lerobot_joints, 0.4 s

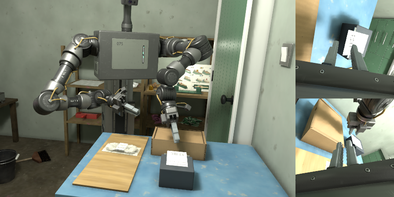R joints 40 34 -112 138 69 -37 -56, 409 -53 983, 76 61 -22, 44 -24 87, 9. L joints 96 2 -125 90 -51 -36 65, 645 44 934, 66 -4 -75, 69 -36 63, 29. Torso joints 789. Base. Camera 1446 -424 1329, -90 37 -24, 37 93 5
{"right_j1.pos": 39.7, "right_j2.pos": 34.3, "right_j3.pos": -112.1, "right_j4.pos": 138.1, "right_j5.pos": 69.2, "right_j6.pos": -37.4, "right_j7.pos": -56.1, "right_grip.pos": 8, "left_j1.pos": 95.7, "left_j2.pos": 2.0, "left_j3.pos": -124.6, "left_j4.pos": 90.2, "left_j5.pos": -51.5, "left_j6.pos": -35.8, "left_j7.pos": 65.0, "left_grip.pos": 26, "t1.pos": 789.3, "forward.pos": 0.0, "left.pos": 0.0, "turn_left.pos": 0.0}

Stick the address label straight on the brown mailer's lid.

{"right_j1.pos": 39.9, "right_j2.pos": 34.4, "right_j3.pos": -112.3, "right_j4.pos": 137.6, "right_j5.pos": 68.8, "right_j6.pos": -37.0, "right_j7.pos": -55.3, "right_grip.pos": 9, "left_j1.pos": 94.0, "left_j2.pos": 1.7, "left_j3.pos": -125.1, "left_j4.pos": 87.7, "left_j5.pos": -48.4, "left_j6.pos": -37.3, "left_j7.pos": 62.7, "left_grip.pos": 26, "t1.pos": 791.4, "forward.pos": 0.1, "left.pos": 0.0, "turn_left.pos": 0.0}
